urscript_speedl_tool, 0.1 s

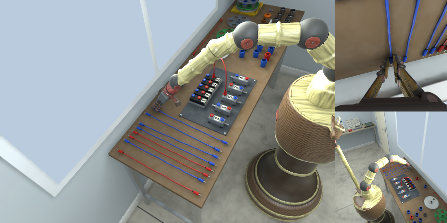R -197 1134 947, -52 85 13, -56 -21 -80, 12. Base. Camera 2012, -9 78 62, 99 11 0

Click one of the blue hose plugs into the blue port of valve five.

speedl(in_tool([-0.065, 0.034, -0.117, -0.02, 0.06, -0.03]), a=5)
rq_move(255)
set_base([0.000, 0.000, 0.00])
